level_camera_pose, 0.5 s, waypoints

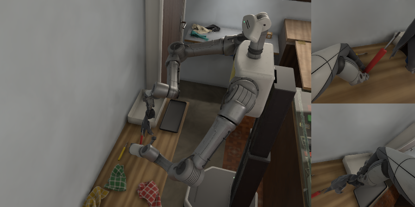R -26 1109 1234, 0 100 0, -40 0 92, 0, tips 17 41 135, 25 53 135, 6 53 136, -11 51 132. L -86 1341 1103, 16 82 55, 96 0 -28, 0, tips 16 -37 134, 17 -59 136, 7 -48 68, -11 -46 60. Base. Camera 1371, 1 66 75, 100 -1 0
R493777559500600500460500592000t500500500i500500500m500500500r500500500 L478835526516582555596500472000t500500500i500500500m500500500r500500500 B500500500

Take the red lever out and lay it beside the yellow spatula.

R493777558500600500460500592000t503524490i497488495m499492496 L466832511498599512596505473000t501477491i504524489
